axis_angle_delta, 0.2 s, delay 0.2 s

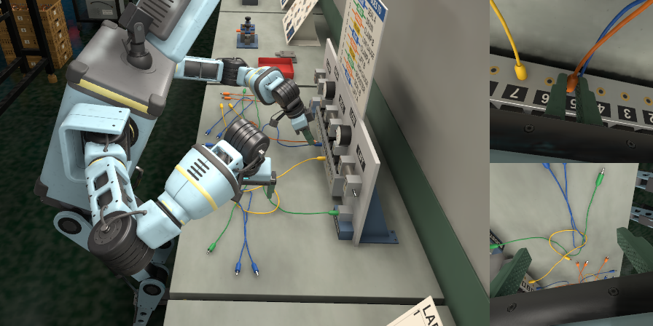R 406 -342 239, 0 34 -94, -100 1 0, 110. L 641 123 83, 49 -1 -87, 2 100 -1, 13. Base. Camera 393 -1113 912, 1 80 -60, 100 0 2

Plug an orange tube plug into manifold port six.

right position: 0.0 0.0 0.0
left position: 0.3 -2.3 -1.5; rotation: 0.01 -1.00 0.02 0.5; gripper: 0.0
base: 0.0 0.0 0.0
